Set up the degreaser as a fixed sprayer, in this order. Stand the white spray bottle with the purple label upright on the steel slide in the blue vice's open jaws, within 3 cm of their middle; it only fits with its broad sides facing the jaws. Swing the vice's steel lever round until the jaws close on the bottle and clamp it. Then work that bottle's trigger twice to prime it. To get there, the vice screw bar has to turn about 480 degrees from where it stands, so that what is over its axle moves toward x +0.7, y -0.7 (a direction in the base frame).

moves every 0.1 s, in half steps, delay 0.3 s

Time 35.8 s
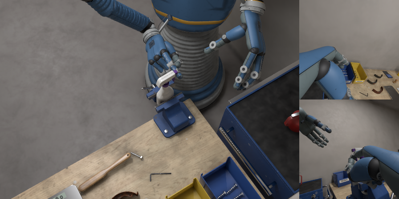C563 R518853464565542437472436429000t556624651i550676693m509565603r482560595e422765516 L554785429435564458447501585153t527518696i537333698m507333700r477331694e651680537

R468498483 L499498502
R474496486i498506497
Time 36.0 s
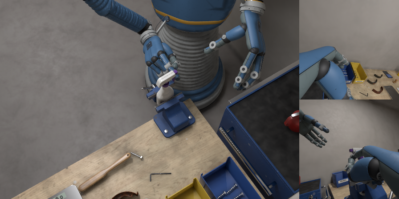C563 R514853462565542437473435429000t556624651i551673695m509565603r482560595e420763517 L554785429435564458447501585153t527518696i537333698m507333700r477331694e651680537

Ri496508497
R487496495i496510496 L498496504
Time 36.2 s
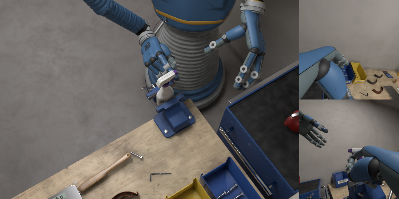C563 R513853461565542437473435429000t556624651i552671695m509565603r482560595e419762518 L554785429435564458447501585153t527518696i537333698m507333700r477331694e651680537

Ri495512496
Ri495513495
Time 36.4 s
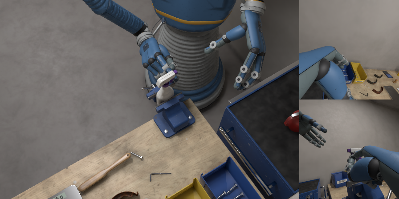C563 R511853460565542437474434429000t556624651i553668696m509565603r482560595e418762518 L554785429435564458447501585153t527518696i537333698m507333700r477331694e651680537

Ri494514495
Ri494515494
